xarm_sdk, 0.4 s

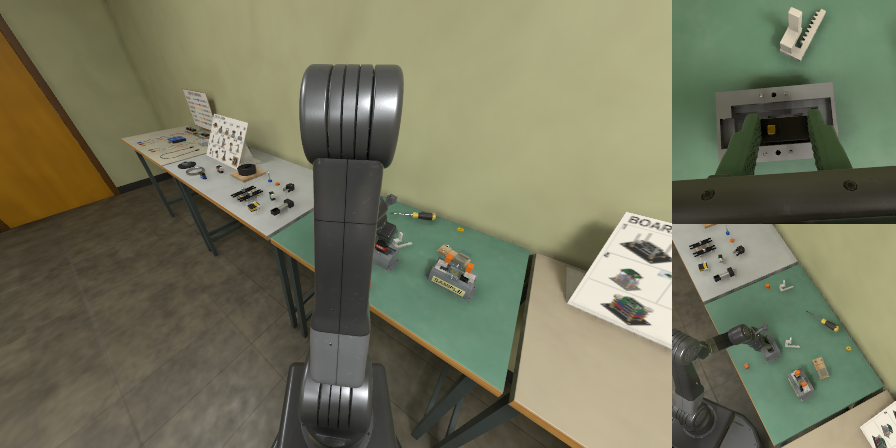R 506 -155 98, 40 -32 -86, -63 -78 0, 39. Base. Camera -82 0 618, 79 1 -61, 1 -100 0
arm.set_servo_cartesian([506.5, -155.4, 98.0, -179.8, -30.9, -38.9])
arm.set_gripper_position(301)
base.move(0.0, 0.0, 0.0)

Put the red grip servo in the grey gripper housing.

arm.set_servo_cartesian([512.0, -159.8, 76.3, -179.8, -31.1, -38.9])
arm.set_gripper_position(226)
base.move(-0.2, -0.1, 0.0)
